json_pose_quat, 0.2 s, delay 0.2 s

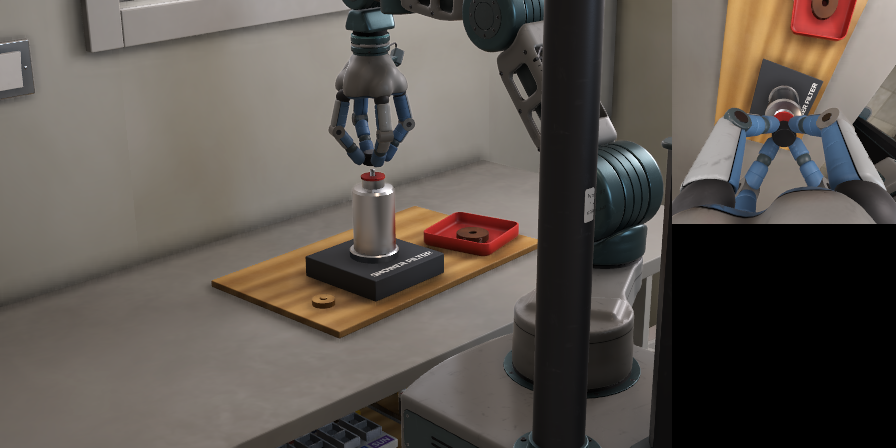R 594 -153 220, 0 1 -100, -94 35 0, 24, tips 0 -21 156, 22 0 156, 0 22 157, -22 0 156. Base. Camera -704 939 702, 74 -58 -33, -62 -78 -3
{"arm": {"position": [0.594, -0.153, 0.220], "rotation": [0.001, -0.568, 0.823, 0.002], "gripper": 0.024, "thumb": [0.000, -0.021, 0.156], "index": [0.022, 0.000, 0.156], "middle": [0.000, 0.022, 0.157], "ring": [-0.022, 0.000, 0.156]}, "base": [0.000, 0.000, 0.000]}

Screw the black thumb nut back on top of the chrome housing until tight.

{"arm": {"position": [0.594, -0.153, 0.207], "rotation": [0.001, -0.568, 0.823, -0.002], "gripper": 0.009, "thumb": [0.000, -0.010, 0.151], "index": [0.005, 0.000, 0.147], "middle": [0.000, 0.002, 0.146], "ring": [-0.003, 0.000, 0.146]}}
